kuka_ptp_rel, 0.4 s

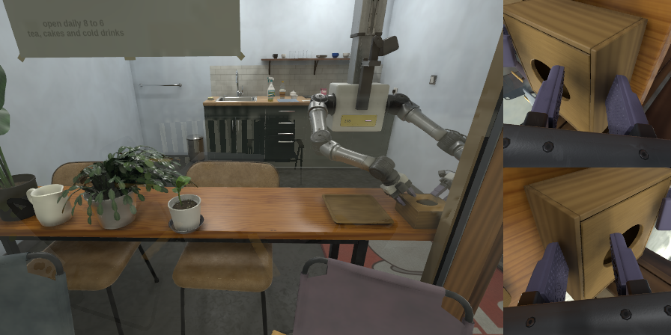R joints 67 11 -69 53 -84 61 -160, 670 20 82, 6 67 -74, -19 73 65, 45. L joints 61 28 -59 60 99 -71 9, 667 162 81, 7 -67 -74, 18 74 -65, 44. Torso joints 262. Base. Camera 1614 -584 601, -92 -3 -38, -3 100 -1

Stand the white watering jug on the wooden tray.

R: PTP_REL {A1 0.49, A2 7.76, A3 -0.34, A4 11.62, A5 -0.96, A6 0.87, A7 8.09}
R: GRIP(48.0)
L: PTP_REL {A1 0.12, A2 5.22, A3 1.14, A4 6.57, A5 0.50, A6 -2.17, A7 2.96}
L: GRIP(47.9)
